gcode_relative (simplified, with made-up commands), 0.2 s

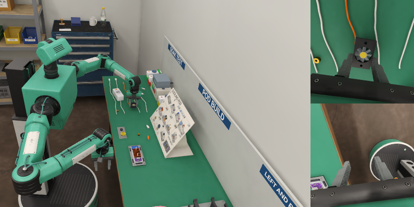R 402 -360 113, 1 -1 -100, -97 -24 -1, 55. L 512 367 43, 0 0 -100, 100 1 0, 41. Base. Camera 588 -1340 1167, 5 84 -54, 100 1 10

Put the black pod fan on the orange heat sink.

T2 G91 G1 X4.0 Y-36.2 Z27.9 A0.0 B0.0 C-12.0 S36.2
